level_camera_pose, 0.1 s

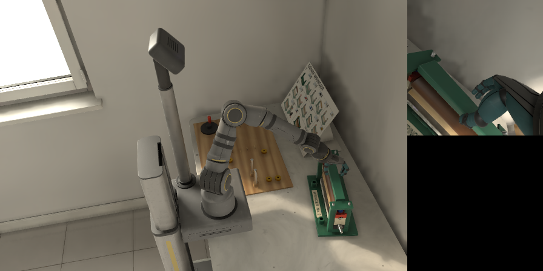R 378 1333 1166, 1 100 -1, 100 -1 -1, 46, tips 13 9 105, 17 68 106, 3 68 106. Base. Camera 2283, -8 67 73, 99 12 0
R595833542501600499600499499046t500500500i500500500m500500500 B500500500

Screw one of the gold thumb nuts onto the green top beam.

R593829542500600499600500499045t500501500i501500500m500500499
